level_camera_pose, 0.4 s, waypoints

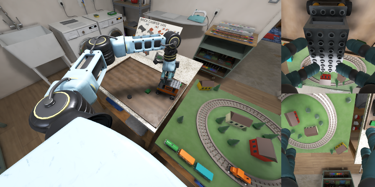R 444 107 194, 0 100 0, -76 0 65, 112, tips 19 -66 131, 19 66 131, -19 66 131, -19 -66 131. L 169 407 413, 15 98 -14, 46 6 89, 53, tips 19 32 116, 19 -37 119, -19 -20 107, -19 20 108. Base. Head 40 53. Camera 1408, 0 80 60, 100 0 0
R611527299500600500424500565112t500500500i500500500m500500500r500500500 L542602353515598486546506589053t500500500i500500500m500500500r500500500 B500500500 E500500

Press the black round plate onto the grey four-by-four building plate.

R611527298500600500424500564112 L542595353516598487546505589054t500503502i500501498m500486510r500514510 B499500500
